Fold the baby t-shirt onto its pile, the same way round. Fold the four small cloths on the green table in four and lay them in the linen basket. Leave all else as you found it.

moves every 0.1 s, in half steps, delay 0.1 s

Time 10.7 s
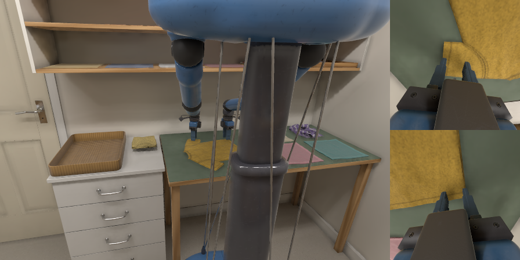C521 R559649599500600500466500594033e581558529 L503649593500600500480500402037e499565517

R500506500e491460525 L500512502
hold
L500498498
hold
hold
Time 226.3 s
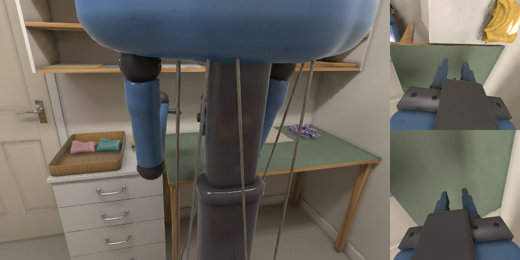C521 R521610531492591540483459590031e566601454 L465610516493591540483459590031e471603428

B505439500
B505437500
B506436500
B506435500
B505434500
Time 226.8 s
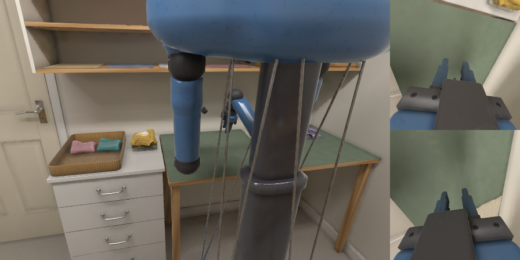C521 R551610540492591540483459590031e593601462 L495610524492591540483459590031e498603436

B505434500
B505434500
B506434500
B506435500
B505435500
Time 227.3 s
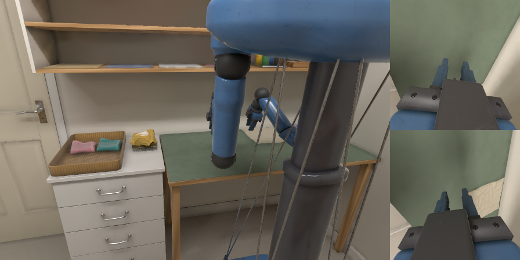C521 R590610551492591540483459590031e635601475 L535610536492591540483459590031e541603449

B505437500
B505439500
B505441500
B505443500
B505446500
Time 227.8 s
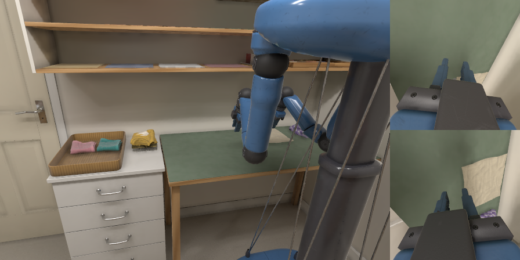C521 R621610560492591540483459590031e662601482 L565610545492591540483459590031e568603456

B504449500
B504452500
B504455500
B504459500
B503463501
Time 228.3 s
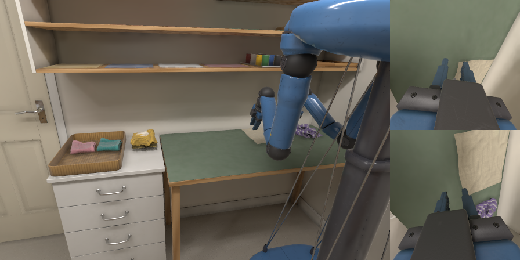C521 R650610569492591540483459590031e694601492 L594610553492591540483459590031e599603466

B502468501
B502472500
B502476499
B502481500
B501486500
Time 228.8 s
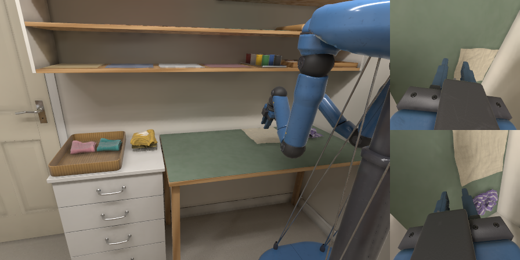C521 R666610573492591540483459590031e708601496 L610610558492591540483459590031e614603470

B501490500
hold
hold
hold
hold
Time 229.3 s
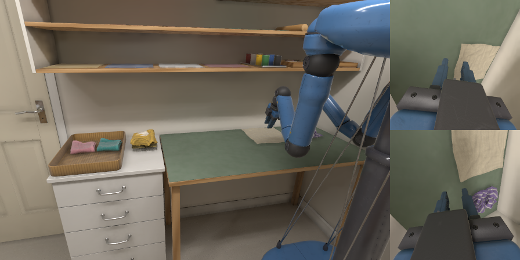C521 R669610574492591540483459590031e710601496 L613610559492591540483459590031e616603470

hold
hold
R504508512496500501500 L504506514496500501500
R503516524492500499500 L502514528492500499500
R505526538490500497500 L502526542490500497500
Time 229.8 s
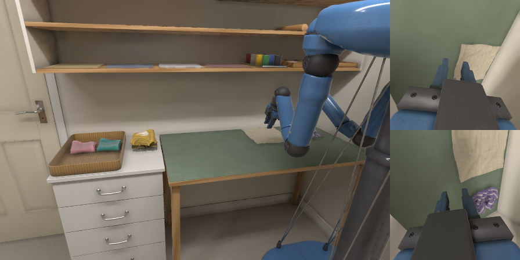C521 R669611576492592538483461591031e710601499 L613611561492592538483461590031e616602474

R507536548485500496500 L503534552487500496500
R507540548483500496500 L504538554485500496500
R506540546485500496500 L503540550483500496500
R508542541486500498500 L504540546484500498500
R507544537486500498500 L504540544486500498500
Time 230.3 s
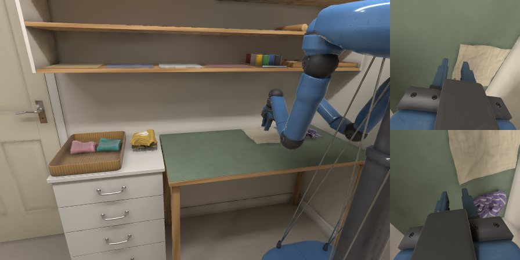C521 R671622589495597525482475595031e707597510 L614621575495597525482475595031e616598490

R505544536485500496500 L502544540485500496500
R503546536485500496500 L499546538485500496500
R503548534486500498500 L497548537488500498500
R502548528488500498500 L499550533488500498500
R501546522490500497500 L500546526490500497500
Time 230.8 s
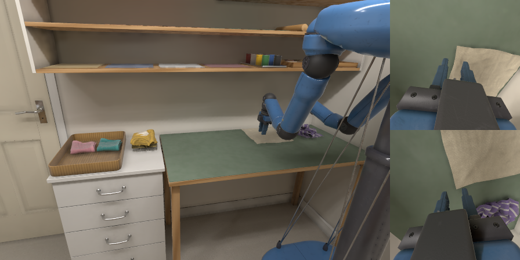C521 R672634598498599511482489598031e704593519 L614633585497599512481488598031e616594500

R503540520492500499500 L499542522492500497500
R502530514496500499500 L498532514494500499500
R501522508496500499500 L499522508496500499500
L501510504
R500502500
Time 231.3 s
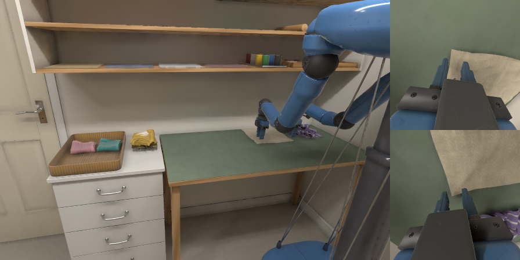C521 R673644603499600503482497598031e703589527 L614644590499600503481497598031e615589509

hold
hold
hold
hold
L498500500
L498500502
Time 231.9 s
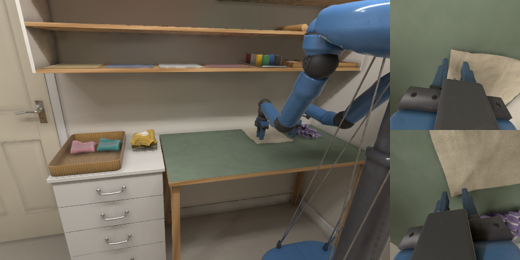C521 R673644603499600503481497598031e703589526 L614644590499600503481497598031e615589509

hold
hold
hold
R498512498 L500512498
R497526496 L502526498
R497530496 L502530498
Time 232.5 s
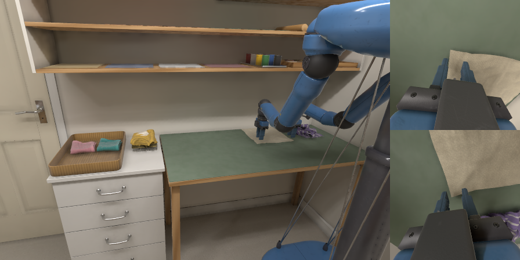C521 R672646602499600503481497598031e703589526 L614646591499600503481497598031e615589509

R500526500 L500526500
R500520500 L500520500
R500516500 L500516500
R500510500 L500512500
R500508500 L500508500
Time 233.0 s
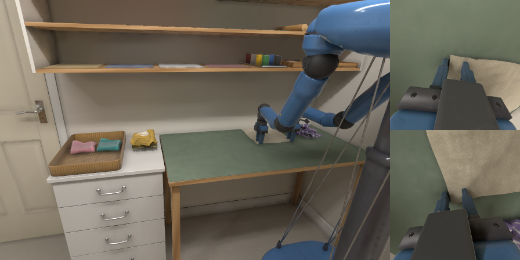C521 R672653602499600503481497598031e703589526 L614653591499600503481497598031e615588509

L500504498
R500502500 L500502498
hold
R500502500500500500497 L500500500500500500497
hold
R500502500500500500493 L500500500500500500493
